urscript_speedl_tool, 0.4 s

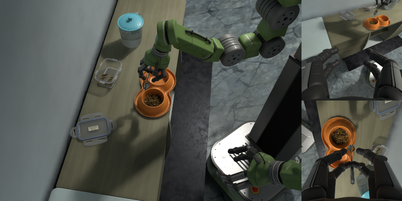R -9 975 791, -25 96 8, -96 -26 8, 22, tips 18 -19 146, 18 19 147, -18 6 143, -18 -7 142. L 230 901 379, -60 69 40, 56 1 83, 64, tips 18 40 147, 18 -40 147, -18 -40 146, -18 40 146. Camera 1128, 0 82 57, 100 0 0

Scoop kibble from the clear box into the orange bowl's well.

speedl(in_tool([-0.090, 0.090, 0.026, 0.09, 0.20, 0.25]), a=5) # right
rq_move(211) # right
set_thumb([0.000, 0.000, 0.000]) # right
set_index([0.000, 0.000, 0.000]) # right
set_middle([0.000, 0.000, 0.000]) # right
set_ring([0.000, 0.000, 0.000]) # right
speedl(in_tool([0.001, 0.000, 0.001, 0.00, 0.00, 0.00]), a=5) # left
rq_move(124) # left
set_thumb([0.000, 0.000, 0.000]) # left
set_index([0.000, 0.000, 0.000]) # left
set_middle([0.000, 0.000, 0.000]) # left
set_ring([0.000, 0.000, 0.000]) # left
